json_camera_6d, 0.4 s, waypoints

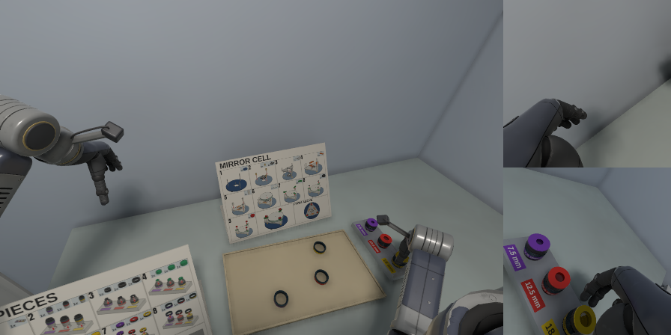R 471 275 691, 0 78 63, 73 -42 53, 42, tips 15 18 124, 24 75 125, 6 76 125, -10 41 64, -22 40 58. L -332 33 519, 0 78 63, 24 61 -76, 96, tips 15 12 123, 21 -106 124, 4 -106 125, -13 -107 122, -28 -104 102. Base. Camera 717, 0 -78 -63
{"right": {"position": [0.471, 0.275, 0.691], "rotation": [-0.678, -0.462, 0.571, 0.735, -0.423, 0.530], "gripper": 0.042, "thumb": [0.015, 0.018, 0.124], "index": [0.024, 0.075, 0.125], "middle": [0.006, 0.076, 0.125], "ring": [-0.010, 0.041, 0.064], "little": [-0.022, 0.040, 0.058]}, "left": {"position": [-0.332, 0.033, 0.519], "rotation": [0.971, -0.150, 0.186, 0.239, 0.609, -0.757], "gripper": 0.096, "thumb": [0.015, 0.012, 0.123], "index": [0.021, -0.106, 0.124], "middle": [0.004, -0.106, 0.125], "ring": [-0.013, -0.107, 0.122], "little": [-0.028, -0.104, 0.102]}, "base": [0.000, 0.000, 0.000]}

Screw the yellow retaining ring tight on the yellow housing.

{"right": {"position": [0.472, 0.276, 0.691], "rotation": [-1.000, 0.015, -0.020, -0.025, -0.624, 0.781], "gripper": 0.042, "thumb": [0.015, 0.018, 0.124], "index": [0.024, 0.076, 0.125], "middle": [0.006, 0.075, 0.125], "ring": [-0.010, 0.041, 0.065], "little": [-0.021, 0.039, 0.060]}, "left": {"position": [-0.332, 0.033, 0.519], "rotation": [0.971, -0.150, 0.187, 0.240, 0.609, -0.756], "gripper": 0.096, "thumb": [0.015, 0.012, 0.123], "index": [0.021, -0.106, 0.124], "middle": [0.004, -0.106, 0.125], "ring": [-0.013, -0.107, 0.122], "little": [-0.028, -0.104, 0.102]}, "base": [0.000, 0.000, 0.000]}
